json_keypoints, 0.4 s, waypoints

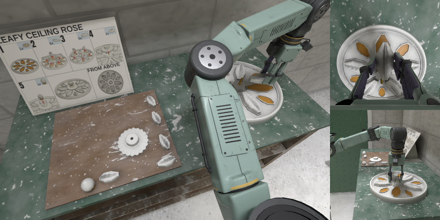R 661 -374 99, -1 1 -100, -96 28 1, 45. Base. Camera 296 145 553, 57 -15 -80, -29 -96 -2
{"arm": {"points": [661.5, -374.9, 219.0, 692.0, -382.9, 98.8, 629.5, -364.4, 99.3]}, "base": [0.0, 0.0, 0.000]}

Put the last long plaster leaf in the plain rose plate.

{"arm": {"points": [664.7, -390.9, 188.5, 691.5, -398.9, 68.5, 638.4, -381.6, 68.5]}, "base": [-0.2, 0.2, 0.000]}
